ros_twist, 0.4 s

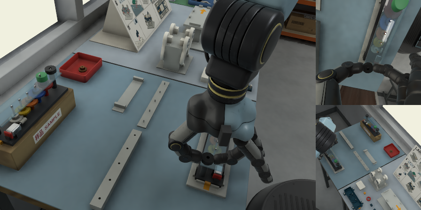R 552 230 65, -4 -1 -100, -98 -20 4, 20, tips 0 -23 157, 30 110 168, 0 20 159, -30 111 168. Camera 595 589 502, 15 -74 -66, -96 -26 8

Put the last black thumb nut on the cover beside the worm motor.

twist: {linear: {x: -0.002, y: 0.004, z: 0.000}, angular: {x: -0.01, y: 0.01, z: -1.86}}
gripper: {position: 0.004}
thumb: {thumb_x: 0.000, thumb_y: 0.005, thumb_z: -0.003}
index: {index_x: 0.000, index_y: -0.025, index_z: 0.014}
middle: {middle_x: 0.000, middle_y: -0.010, middle_z: -0.003}
ring: {ring_x: 0.000, ring_y: -0.024, ring_z: 0.014}
